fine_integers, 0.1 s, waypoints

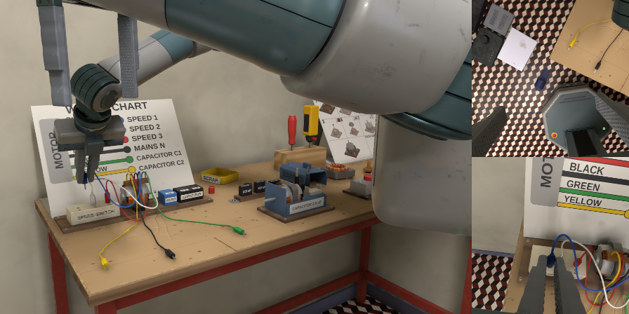R 756 -79 925, 50 -35 -79, -57 -82 0, 12. L 500 148 1133, 0 0 -100, 0 -100 0, 128. Base. Camera 100 611 1174, 37 -90 -22, -92 -38 0
75609,-7874,92526,26700,-8383,9136,1162,50036,14848,113274,-31409,-20,20,12800,0,0,0

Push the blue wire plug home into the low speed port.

78278,-7911,88462,25927,-7861,10769,0,50042,14802,113272,-31408,-21,11,12800,65,-40,-1
